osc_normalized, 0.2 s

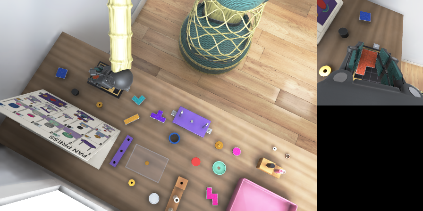R 768 -531 866, -12 -65 -75, -98 18 0, 46. Camera 1055 -162 1933, -21 -6 -98, -28 96 0

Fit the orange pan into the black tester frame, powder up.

[-0.003, -0.016, -0.013, 0.002, -0.006, -0.007, 0.33]
